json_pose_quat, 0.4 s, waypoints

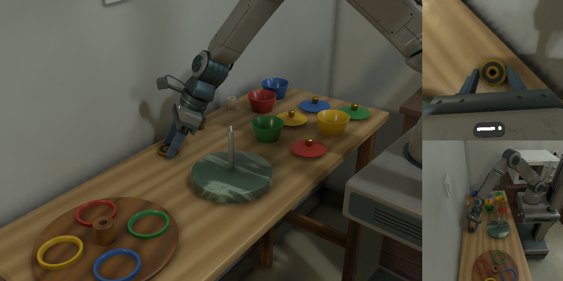R 596 317 15, 29 41 -86, 82 -58 0, 55. Camera -190 932 574, 63 -61 -48, -71 -70 -5
{"arm": {"position": [0.596, 0.317, 0.015], "rotation": [0.120, -0.857, -0.445, -0.232], "gripper": 0.055}}

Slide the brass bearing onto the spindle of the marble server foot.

{"arm": {"position": [0.566, 0.310, 0.075], "rotation": [0.119, -0.853, -0.453, -0.230], "gripper": 0.045}}
